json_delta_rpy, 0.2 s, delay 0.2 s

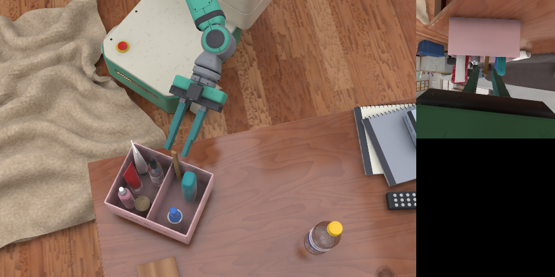R 357 379 164, 91 20 -35, -17 98 10, 34. Camera 647 667 1312, -29 -20 -94, -58 82 1

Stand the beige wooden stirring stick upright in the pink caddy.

{"arm": {"position": {"x": -16.5, "y": -3.5, "z": 32.7}}}
